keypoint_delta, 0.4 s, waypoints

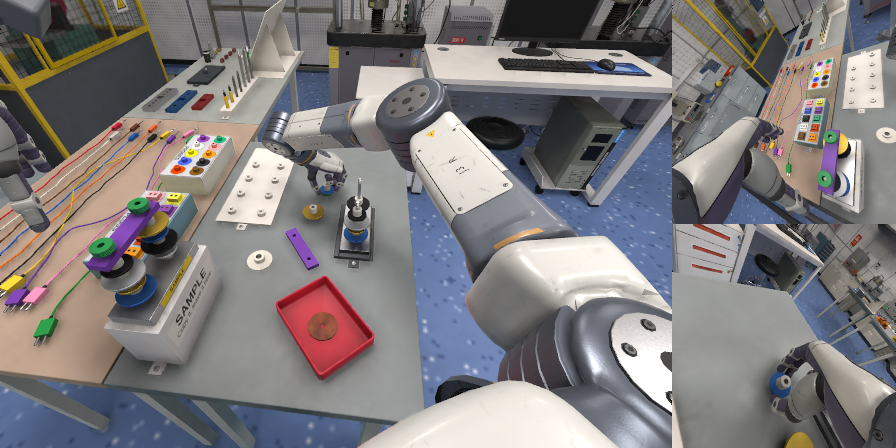R -26 514 660, 1 100 1, 88 -2 48, 34, tips 15 24 124, 24 72 125, 6 72 125, -9 40 62, -21 40 56. L -327 210 267, 0 100 0, 58 0 -81, 96, tips 15 12 123, 21 -106 124, 4 -106 125, -13 -107 122, -28 -104 102. Base. Head -36 45. Camera 538, 0 70 71, 100 0 0

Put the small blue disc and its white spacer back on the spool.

R505462494514499506487500492t501510498i500494499m500495499r500500496l500501497 L500500500 B500500500
